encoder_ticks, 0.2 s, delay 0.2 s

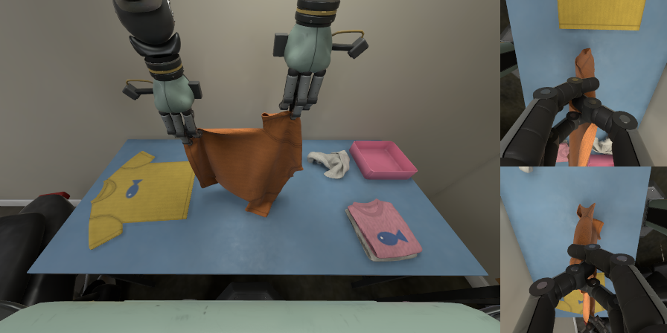R joints 154 16 -123 96 -73 57 -18, 479 -95 409, 4 1 -100, -100 0 -4, 0, tips 0 5 139, 23 -8 140, 0 17 150, -23 -9 140. L joints 147 28 -121 109 -74 43 -16, 477 156 334, 4 0 -100, 100 1 4, 0, tips 0 -5 140, 23 8 140, 0 -17 150, -23 7 141. Torso joints 658. Base. Head 0 49. Camera 132 1 602, 66 0 -75, 0 -100 0
3798,2232,651,3146,1217,2692,1838,0,0,5,139,23,-8,140,0,17,150,-23,-9,140,3719,2368,671,3286,1207,2540,1867,0,0,-5,140,23,8,140,0,-17,150,-23,7,141,658,0,0,2048,2049,2602

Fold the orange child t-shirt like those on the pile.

3851,2205,634,3119,1170,2773,1782,0,0,18,129,23,-9,140,0,-10,138,-23,-9,140,3794,2352,640,3281,1209,2628,1849,0,0,-19,130,23,8,140,0,10,139,-23,9,140,658,0,0,2048,2051,2602
